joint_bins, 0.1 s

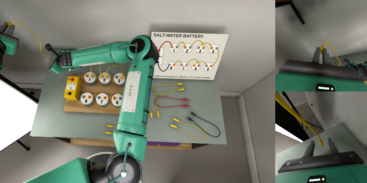R joints 102 36 -122 98 -111 20 35, 711 -93 203, 53 51 -68, 70 -71 1, 45. L joints 105 20 -86 99 -140 66 41, 710 -54 510, 89 -31 -34, -45 -74 -50, 11. Torso joints 641. Base. Camera 66 -291 1062, 34 -16 -93, -42 -91 1

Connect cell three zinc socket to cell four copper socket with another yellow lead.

128 128 128 128 128 128 128 104 128 128 128 128 128 128 128 0 128 128 128 128
